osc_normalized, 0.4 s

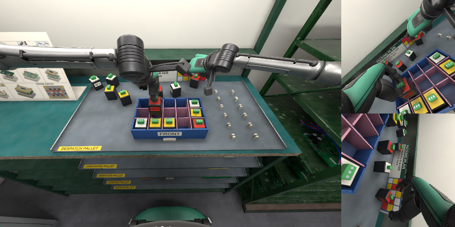R 655 -141 132, 60 -35 -72, 49 87 -1, 63, tips 15 8 124, 24 85 126, 6 85 125, -10 40 66, -21 39 59. L 475 54 155, 3 0 -100, -100 1 -3, 8, tips 16 -35 124, 24 -59 125, 7 -58 125, -10 -43 56, -22 -42 51. Base. Head -1 43. Camera 124 -1 462, 66 -1 -75, -1 -100 0

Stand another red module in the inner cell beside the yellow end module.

[0.233, -0.003, -0.191, -0.012, -0.011, 0.022, -0.31, 0.000, 0.000, 0.000, 0.000, 0.000, 0.000, 0.000, 0.000, 0.000, 0.000, 0.000, 0.000, 0.000, 0.000, 0.000, 0.000, 0.001, -0.007, 0.000, 0.000, 0.000, 1.00, 0.000, 0.000, 0.000, 0.000, 0.000, 0.000, 0.000, 0.000, 0.000, 0.000, 0.000, 0.000, 0.000, 0.000, 0.000, 0.000, 0.000, 0.000, 0.000, 0.000]
